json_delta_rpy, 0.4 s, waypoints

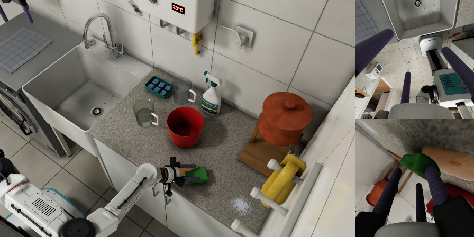R 600 -725 56, 69 -52 -50, -36 35 -86, 57. L 613 240 503, 0 0 -100, 0 -100 0, 116. Camera 55 -1015 1344, 48 33 -81, 58 -82 0

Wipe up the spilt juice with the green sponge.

{"right": {"position": {"x": -9.9, "y": 9.8, "z": -23.1}, "rotation": {"roll": 0.1, "pitch": 0.0, "yaw": -0.9}, "grip": 0.48}, "left": {"position": {"x": 0.5, "y": -0.3, "z": -0.2}, "rotation": {"roll": -0.1, "pitch": 0.0, "yaw": 0.0}}}
